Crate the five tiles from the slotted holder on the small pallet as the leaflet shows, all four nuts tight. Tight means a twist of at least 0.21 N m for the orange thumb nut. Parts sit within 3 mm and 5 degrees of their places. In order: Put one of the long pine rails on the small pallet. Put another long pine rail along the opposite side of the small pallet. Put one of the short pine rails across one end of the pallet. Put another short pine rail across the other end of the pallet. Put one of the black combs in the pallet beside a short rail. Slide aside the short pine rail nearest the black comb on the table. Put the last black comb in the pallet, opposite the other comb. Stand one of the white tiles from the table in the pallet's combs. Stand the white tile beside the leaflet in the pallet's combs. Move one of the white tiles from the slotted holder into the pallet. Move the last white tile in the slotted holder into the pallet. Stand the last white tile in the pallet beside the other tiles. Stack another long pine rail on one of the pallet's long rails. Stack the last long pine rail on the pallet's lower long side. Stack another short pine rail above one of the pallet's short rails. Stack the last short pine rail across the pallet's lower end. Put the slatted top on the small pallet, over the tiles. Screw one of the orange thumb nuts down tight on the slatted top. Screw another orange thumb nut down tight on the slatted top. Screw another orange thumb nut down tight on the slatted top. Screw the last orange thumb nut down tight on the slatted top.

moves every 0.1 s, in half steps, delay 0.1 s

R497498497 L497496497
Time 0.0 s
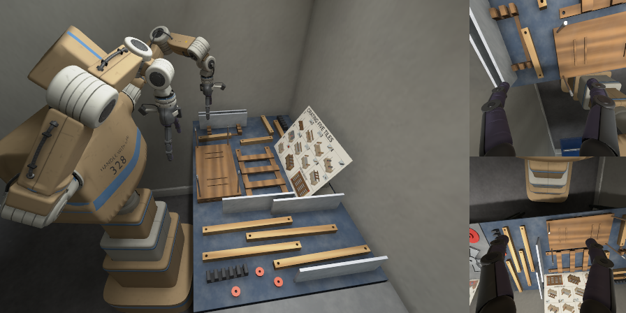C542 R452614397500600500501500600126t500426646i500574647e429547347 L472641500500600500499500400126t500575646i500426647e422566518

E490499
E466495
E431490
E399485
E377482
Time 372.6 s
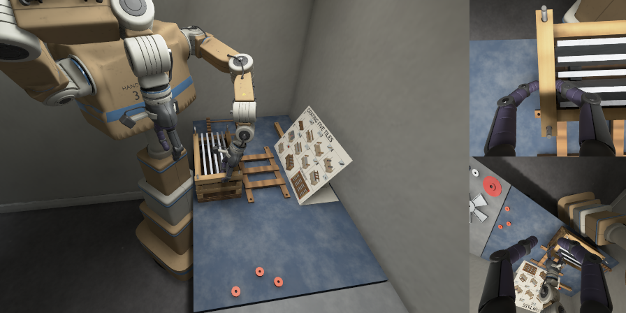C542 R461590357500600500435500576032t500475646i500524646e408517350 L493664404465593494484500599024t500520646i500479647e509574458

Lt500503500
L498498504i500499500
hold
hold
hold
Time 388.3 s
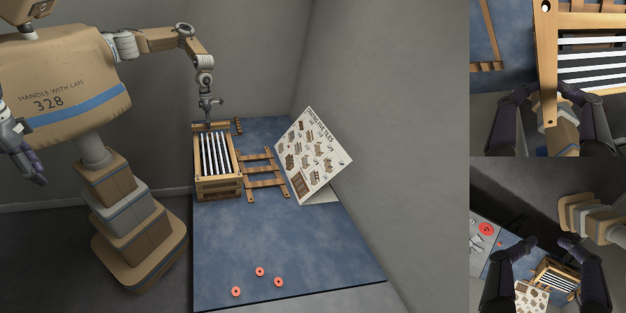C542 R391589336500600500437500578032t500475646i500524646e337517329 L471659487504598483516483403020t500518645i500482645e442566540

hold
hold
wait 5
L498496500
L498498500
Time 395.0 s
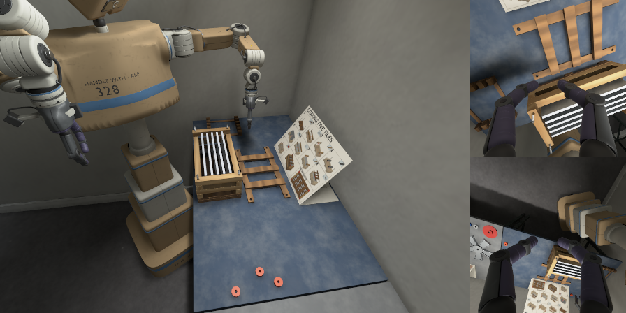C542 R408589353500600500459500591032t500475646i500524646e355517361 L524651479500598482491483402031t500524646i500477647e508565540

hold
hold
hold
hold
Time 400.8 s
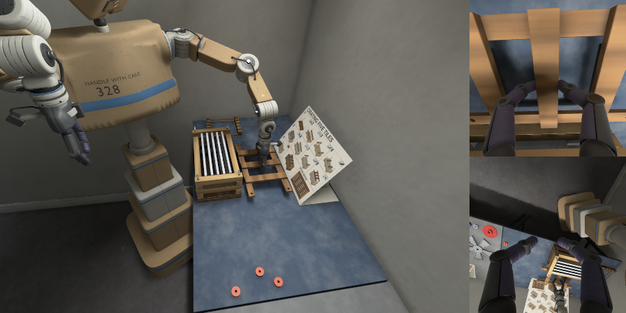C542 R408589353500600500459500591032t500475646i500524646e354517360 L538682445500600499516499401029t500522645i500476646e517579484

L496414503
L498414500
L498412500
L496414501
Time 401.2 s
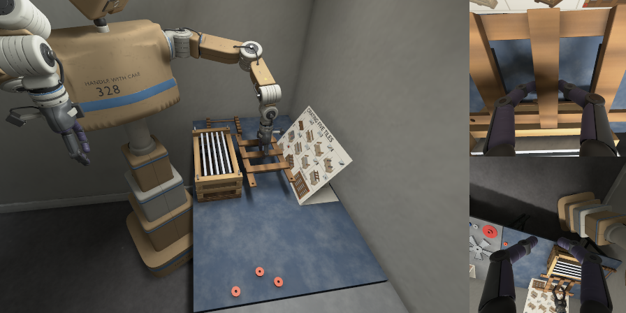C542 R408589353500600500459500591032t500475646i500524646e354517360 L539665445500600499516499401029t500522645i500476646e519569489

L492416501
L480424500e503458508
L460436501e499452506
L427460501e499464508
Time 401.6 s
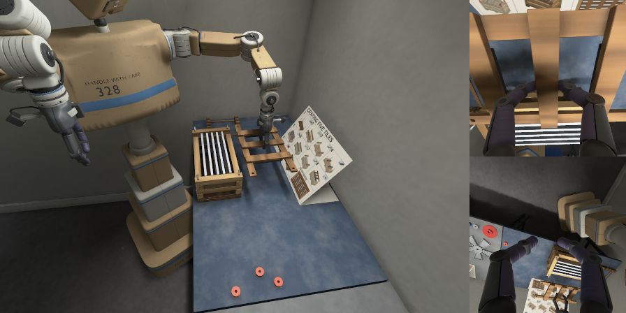C542 R408589353500600500459500591032t500475646i500524646e354517361 L535650445500600499516499401029t500522645i500476646e520560493

L403482501e499484504
L387496502e500498498
L382496501e497494482
L378496501e494488468
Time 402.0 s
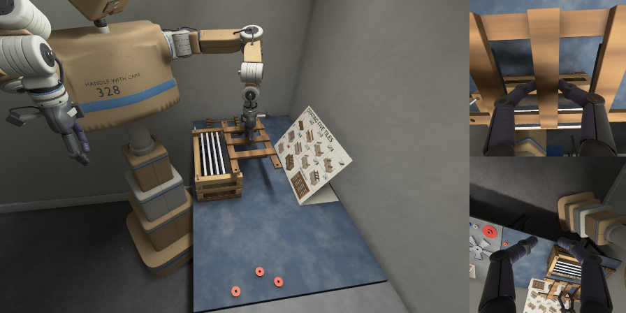C542 R408589353500600500459500591032t500475646i500524646e354517361 L514649445501600500516499401029t500522645i500476646e520557493

L381496503e493492459
L380496501e491498447
L382498501e486502435
L403498501
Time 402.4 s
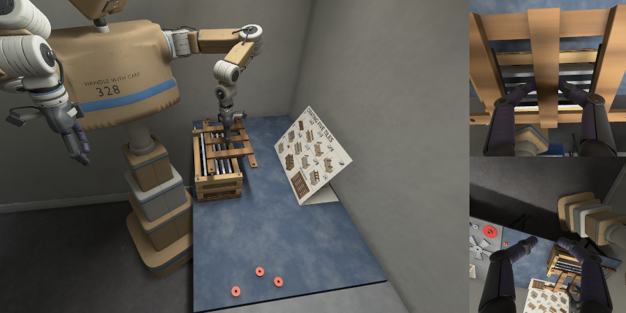C542 R408589353500600500459500591032t500475646i500524646e354517361 L490649445501600500516500401029t500522645i500476646e518556483

L429496500
L462496501
hold
hold
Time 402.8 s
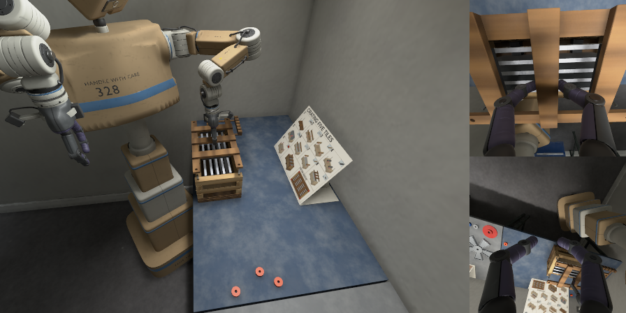C542 R408590353500600500459500591032t500475646i500524646e354517361 L481649445500600500516500401029t500522645i500476646e516556477

L498496502
hold
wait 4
L498498500
hold
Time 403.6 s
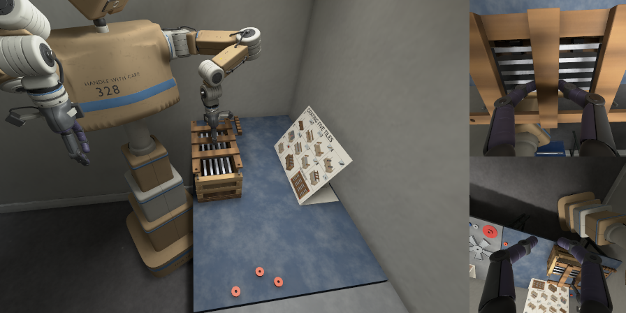C542 R408589353500600500459500591032t500475646i500524646e354517361 L481649445500600500516500401029t500522645i500476646e516556477

L498498500
hold
hold
L498504500
L498510500
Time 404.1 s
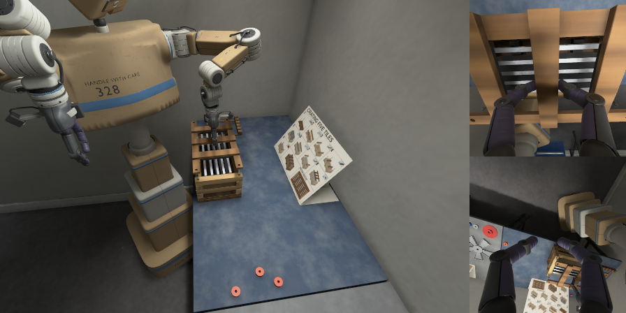C542 R408589353500600500459500591032t500475646i500524646e354517361 L481649445500600500516500401029t500522645i500476646e516557477

L498514502
L498514502
hold
L498500500
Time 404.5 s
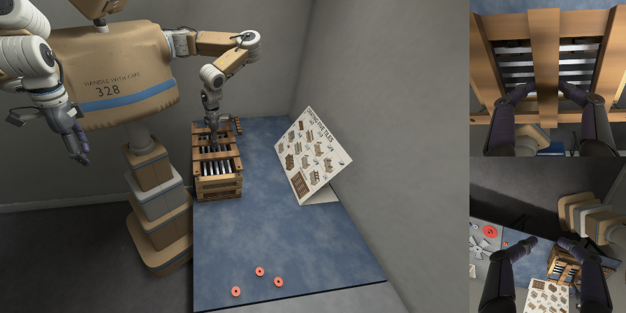C542 R408589353500600500459500591032t500475646i500524646e354517361 L481653445500600500516500401029t500522645i500476646e516560477

hold
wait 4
L496498501
L496502501
L498504502
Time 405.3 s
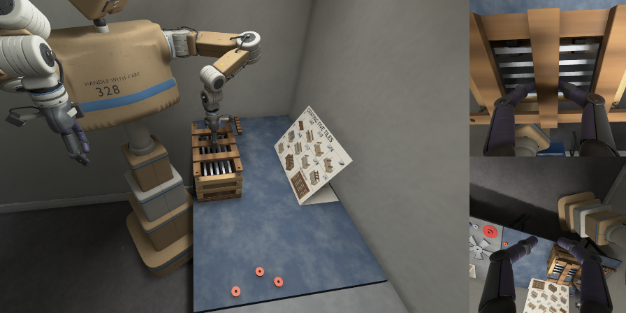C542 R408589353500600500459500591032t500475646i500524646e354517361 L481654445500600500516500401029t500522645i500476646e516560476

L498504502
L498504500
L498504500
L498502500
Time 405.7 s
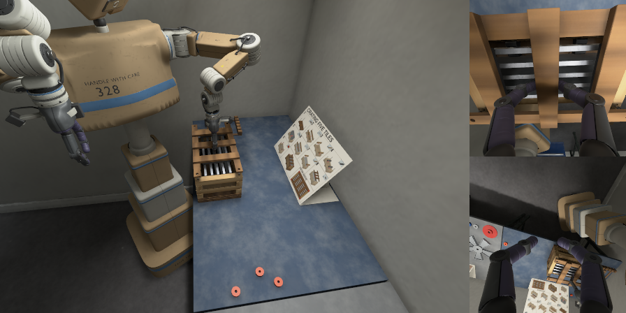C542 R408589353500600500459500591032t500475646i500524646e354517361 L481655445500600500516500401029t500522645i500476646e516561476

hold
hold
hold
L496500503
L496504503
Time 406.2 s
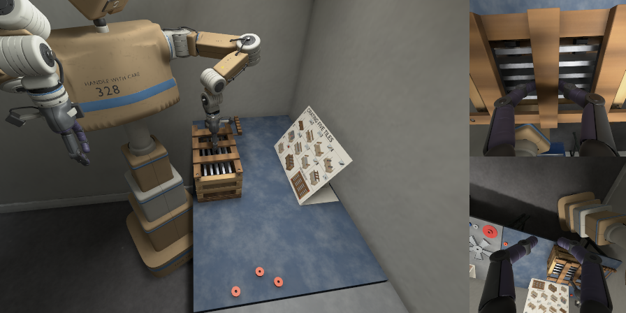C542 R408589353500600500459500591032t500475646i500524646e354517361 L481656445500600500516500401029t500522645i500476646e516562476

L498512502
L498518500
L498518500
L498512502
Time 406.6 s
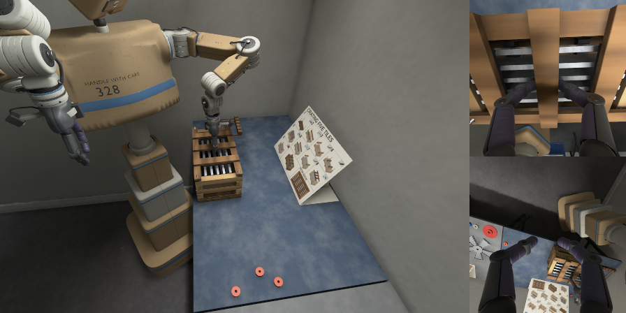C542 R408589353500600500459500591032t500475646i500524646e354517361 L481660445500600500516500401029t500522645i500476646e516565476

L498504502
L498500500t500481492i500530487
Lt500493498i500511497
Lt500501500i500499500
Lt500503500i500497500
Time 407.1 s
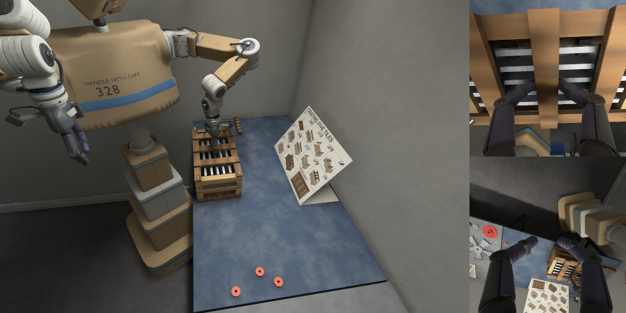C542 R408589353500600500459500591032t500475646i500524646e354517361 L481661445500600500516500401032t500523645i500475646e516565476

Lt500504500i500497500
Li500498500
L496498503
Lt500501500
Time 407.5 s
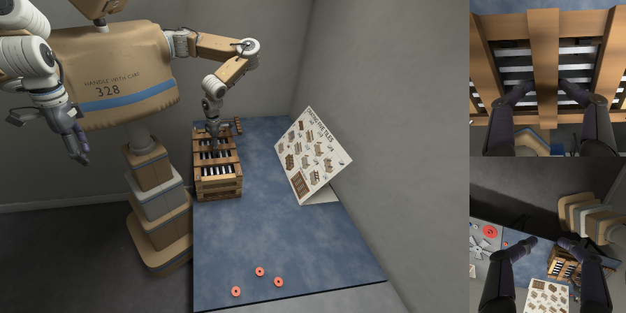C542 R408590353500600500459500591032t500475646i500524646e354517361 L481661445500600500516500401038t500527645i500472646e516565476

Lt500502500i500499500
Lt500502501i500498501
Lt500502501
hold
Lt500501500
L498496500
L498490500
L498480500
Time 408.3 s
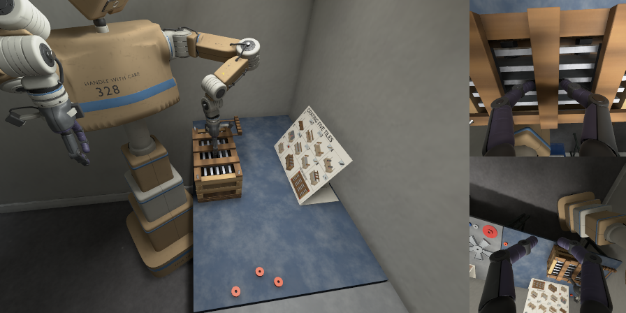C542 R408589353500600500459500591032t500475646i500524646e354517361 L481661445500600500516500401044t500530646i500470647e516565476

L498468502
L496460503
L496458503
L498462500
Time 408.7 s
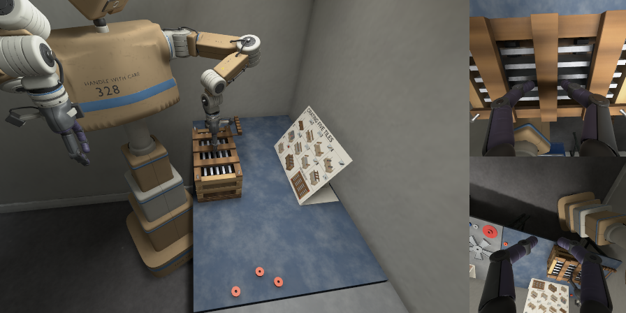C542 R408589353500600500459500591032t500475646i500524646e354517361 L481655445500600499516499401044t500530646i500470647e516560477

L498476500
hold
hold
hold
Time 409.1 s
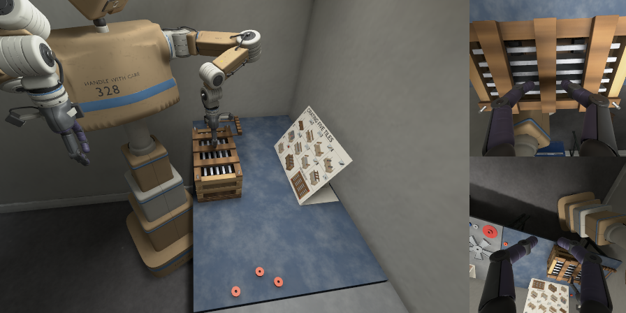C542 R408589353500600500459500591032t500475646i500524646e354517361 L481651445500600500516500401044t500530646i500470647e516558477

B503503500
B510510501
B520519503
L506500501 B528526504
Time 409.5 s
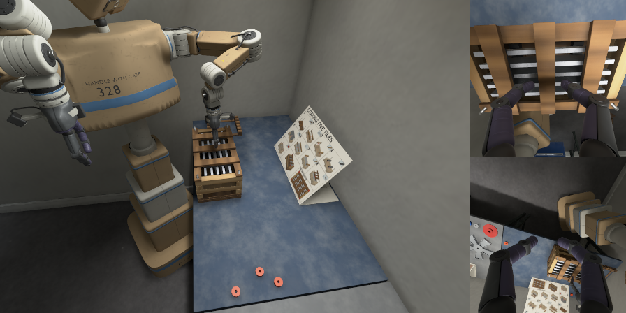C542 R412589353501600500459500591032t500475646i500524646e361517360 L486650445500600500517500401044t500530646i500470647e522559477

B532530504
B532531504
B527526504
B518517503
